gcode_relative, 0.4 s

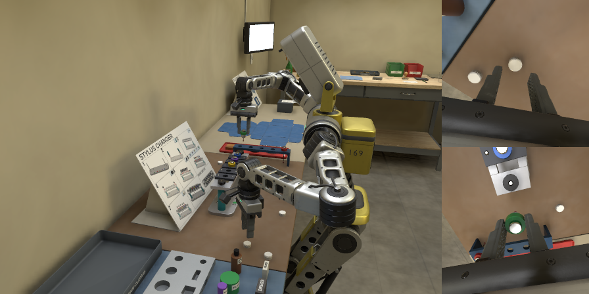R 384 -173 210, 0 -1 -100, 100 0 0, 29. L 249 363 62, 0 0 -100, 51 -86 0, 40. Base. Camera 63 1332 707, 26 -90 -35, -96 -27 0

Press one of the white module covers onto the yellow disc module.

T1 G91 G1 X0.6 Y96.2 Z6.3 A-0.3 B0.2 C-0.4 S18.8
